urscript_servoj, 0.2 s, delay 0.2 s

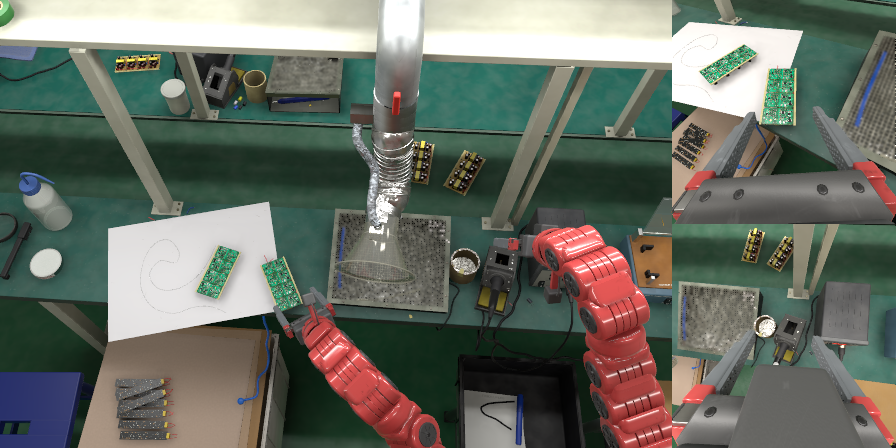R joints 40 33 -31 13 3 -39 26, 730 -73 242, 48 12 -87, 3 -99 -12, 80. L joints 23 9 -30 31 -60 -27 160, 656 382 52, 66 43 -61, 55 -84 0, 80. Torso joints 483. Camera 161 217 1320, 48 6 -87, 8 -100 -3
servoj([0.6971, 0.5721, -0.5424, 0.2251, 0.0482, -0.6724, 0.4502]) # right
rq_move(0) # right
servoj([0.3948, 0.1599, -0.5201, 0.5348, -1.0402, -0.4688, 2.7906]) # left
rq_move(0) # left
set_torso([0.483])

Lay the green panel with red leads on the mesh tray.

servoj([0.4258, 0.1559, -0.5243, 0.5339, -1.0023, -0.4690, 2.7504]) # left
